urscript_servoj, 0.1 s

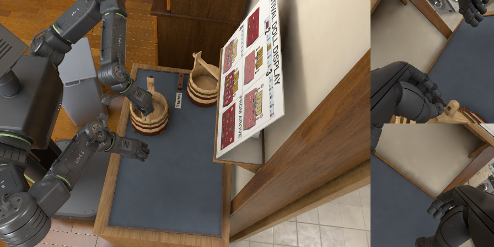R joints 137 39 -125 138 66 -62 108, 434 -91 237, 10 12 -99, 99 -1 10, 40, tips 13 13 105, 18 65 105, 4 65 106, -11 66 102, -23 67 92. L joints 128 35 -112 129 78 -67 79, 435 61 244, 1 9 -100, -96 28 2, 8, tips 13 -29 104, 20 -49 105, 6 -49 105, -8 -34 51, -18 -34 46. Torso joints 619. Base. Camera 571 -463 1183, 2 46 -89, 99 8 6
servoj([2.3987, 0.6869, -2.1770, 2.4097, 1.1499, -1.0739, 1.8769]) # right
rq_move(130) # right
set_thumb([0.013, 0.013, 0.105]) # right
set_index([0.018, 0.065, 0.105]) # right
set_middle([0.004, 0.065, 0.106]) # right
set_ring([-0.011, 0.066, 0.102]) # right
set_little([-0.023, 0.067, 0.092]) # right
servoj([2.2418, 0.6068, -1.9544, 2.2496, 1.3583, -1.1717, 1.3834]) # left
rq_move(231) # left
set_thumb([0.013, -0.029, 0.104]) # left
set_index([0.020, -0.049, 0.105]) # left
set_middle([0.006, -0.049, 0.105]) # left
set_ring([-0.008, -0.034, 0.051]) # left
set_little([-0.018, -0.034, 0.046]) # left
set_torso([0.619])
set_base([0.000, 0.000, 0.0000])

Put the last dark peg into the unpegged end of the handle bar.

rq_move(131) # right
set_ring([-0.010, 0.066, 0.102]) # right
set_little([-0.023, 0.068, 0.092]) # right
servoj([2.2320, 0.6222, -1.9618, 2.2691, 1.3258, -1.1598, 1.4000]) # left
rq_move(255) # left
set_thumb([0.014, -0.033, 0.103]) # left
set_index([0.020, -0.047, 0.104]) # left
set_middle([0.006, -0.048, 0.104]) # left
set_ring([-0.008, -0.035, 0.051]) # left
